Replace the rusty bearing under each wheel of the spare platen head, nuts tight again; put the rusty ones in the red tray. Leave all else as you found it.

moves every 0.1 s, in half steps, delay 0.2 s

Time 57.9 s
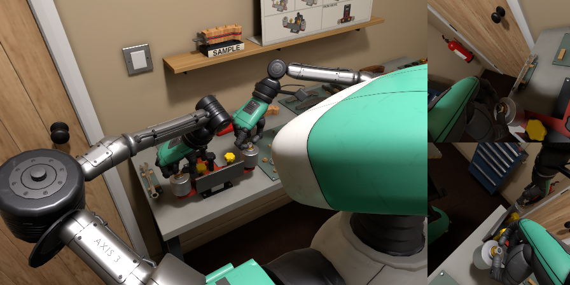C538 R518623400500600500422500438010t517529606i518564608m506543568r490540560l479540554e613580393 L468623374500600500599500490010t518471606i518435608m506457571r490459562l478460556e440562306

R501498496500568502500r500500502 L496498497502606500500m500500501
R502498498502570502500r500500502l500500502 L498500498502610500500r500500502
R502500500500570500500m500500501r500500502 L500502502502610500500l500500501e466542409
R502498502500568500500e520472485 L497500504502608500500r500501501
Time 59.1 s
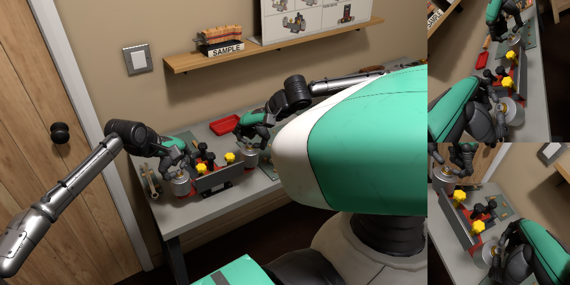C538 R519623400500600500422500563010t517529606i518564607m506543574r490540566l479539560e623568386 L468623375499600499441499419010t518471606i518435608m506457574r490460566l479461559e426579278

R500500500500570500500t500505500i500495500 L504500501502610500500t500495500i500505499
R500500498500566500500e437470502 L502500500502604500500i500505500
R500498498500542500500i500495500 L502500500500568500500i500505500
Rt500502500i501495500 Li500502500
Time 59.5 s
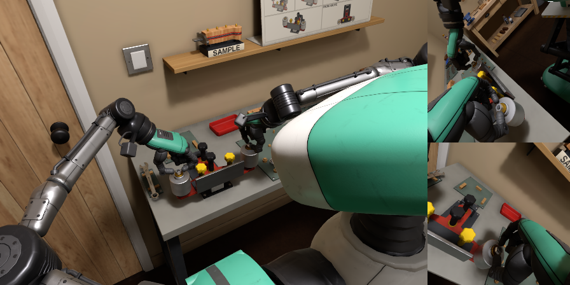C538 R519623400500600500463500593007t518531606i518562608m506543574r490540566l479539560e612561388 L468623375500600500401500486006t518469606i518437607m506457574r490460566l479461559e429583294

R500500498500500500500t500499500i500499500 L500500498500502502500t500499500i500499500
R500500498500492500500t501502498i501497498m500500499r500500499l500500499 L498500498500492502500t500498500
R500500498500460500500t501506496i502492495m500500497r500500497l500500497 L498500500500456502500t500497500
R500500500500424498500t501510494i502489493l501500497 L498500500500416500500t500500499i500503499
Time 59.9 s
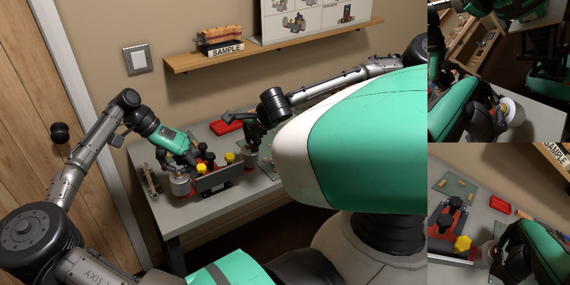C538 R519623400500600500481500598003t518534607i518559609m507543574r490540566l479539560e607559387 L469623375501600500401501516002t518465606i518440608m506457574r490460566l479461559e432583302

R500498500500406498500t501509495m500500497r500500497e577538494 L498498498500396500500t500499498i501506498m500500498r500500498l500500499e472492409
R500498500500402500500t501511495i502488494m500500497r500500497l501501498 L499498496500392500500t500498498m500500497r500500497l500500498
R500498500500404500500m500500497l500500498 L498500498500394498500m500500497l500500497
R500498500500406500500m500500497r500500497l500500498 L498500498500396498500t501496499i501505498m500500497r500500497e493482434
